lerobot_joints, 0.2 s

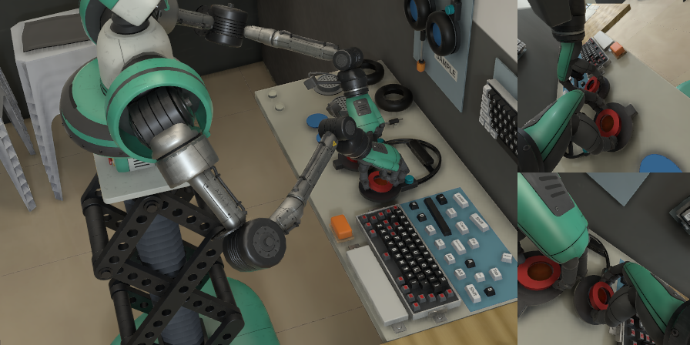R joints 24 37 -38 111 15 -76 51, 488 -162 31, 1 3 -100, 100 -10 1, 48, tips 15 12 124, 24 75 125, 6 75 125, -10 43 56, -22 42 51. L joints 58 19 -68 75 81 -63 -45, 480 -45 33, 0 3 -100, -1 100 3, 50, tips 16 -12 124, 24 -78 125, 6 -77 125, -10 -43 56, -22 -42 51. Torso joints 326. Base. Camera -58 -1369 1249, 16 73 -66, 95 -29 -9
{"right_j1.pos": 23.6, "right_j2.pos": 37.0, "right_j3.pos": -38.2, "right_j4.pos": 111.2, "right_j5.pos": 14.9, "right_j6.pos": -76.1, "right_j7.pos": 50.6, "right_grip.pos": 50, "right_thumb_x.pos": 14.6, "right_thumb_y.pos": 11.8, "right_thumb_z.pos": 124.3, "right_index_x.pos": 24.4, "right_index_y.pos": 74.6, "right_index_z.pos": 125.3, "right_middle_x.pos": 5.6, "right_middle_y.pos": 75.5, "right_middle_z.pos": 125.4, "right_ring_x.pos": -9.8, "right_ring_y.pos": 43.1, "right_ring_z.pos": 55.9, "right_little_x.pos": -22.0, "right_little_y.pos": 41.5, "right_little_z.pos": 51.3, "left_j1.pos": 58.3, "left_j2.pos": 19.0, "left_j3.pos": -67.9, "left_j4.pos": 75.4, "left_j5.pos": 80.9, "left_j6.pos": -63.4, "left_j7.pos": -45.1, "left_grip.pos": 52, "left_thumb_x.pos": 15.9, "left_thumb_y.pos": -12.3, "left_thumb_z.pos": 124.2, "left_index_x.pos": 24.5, "left_index_y.pos": -77.7, "left_index_z.pos": 125.1, "left_middle_x.pos": 6.2, "left_middle_y.pos": -77.2, "left_middle_z.pos": 124.7, "left_ring_x.pos": -9.8, "left_ring_y.pos": -43.3, "left_ring_z.pos": 55.6, "left_little_x.pos": -22.3, "left_little_y.pos": -41.9, "left_little_z.pos": 50.6, "t1.pos": 326.3, "forward.pos": 0.0, "left.pos": 0.0, "turn_left.pos": 0.0}

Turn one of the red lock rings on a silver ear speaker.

{"right_j1.pos": 24.2, "right_j2.pos": 29.2, "right_j3.pos": -38.9, "right_j4.pos": 108.7, "right_j5.pos": 2.8, "right_j6.pos": -89.2, "right_j7.pos": 64.9, "right_grip.pos": 35, "right_thumb_x.pos": 16.3, "right_thumb_y.pos": 34.1, "right_thumb_z.pos": 121.4, "right_index_x.pos": 22.8, "right_index_y.pos": 63.2, "right_index_z.pos": 123.3, "right_middle_x.pos": 5.6, "right_middle_y.pos": 63.0, "right_middle_z.pos": 122.1, "right_ring_x.pos": -9.9, "right_ring_y.pos": 42.4, "right_ring_z.pos": 56.4, "right_little_x.pos": -21.4, "right_little_y.pos": 40.8, "right_little_z.pos": 52.0, "left_j1.pos": 61.3, "left_j2.pos": 12.4, "left_j3.pos": -67.3, "left_j4.pos": 62.7, "left_j5.pos": 89.4, "left_j6.pos": -73.8, "left_j7.pos": -68.9, "left_grip.pos": 37, "left_thumb_x.pos": 16.4, "left_thumb_y.pos": -35.8, "left_thumb_z.pos": 120.2, "left_index_x.pos": 23.0, "left_index_y.pos": -65.9, "left_index_z.pos": 123.2, "left_middle_x.pos": 6.2, "left_middle_y.pos": -65.5, "left_middle_z.pos": 121.9, "left_ring_x.pos": -9.9, "left_ring_y.pos": -43.5, "left_ring_z.pos": 55.5, "left_little_x.pos": -22.1, "left_little_y.pos": -41.9, "left_little_z.pos": 50.6, "t1.pos": 326.3, "forward.pos": 0.2, "left.pos": -0.1, "turn_left.pos": 0.0}
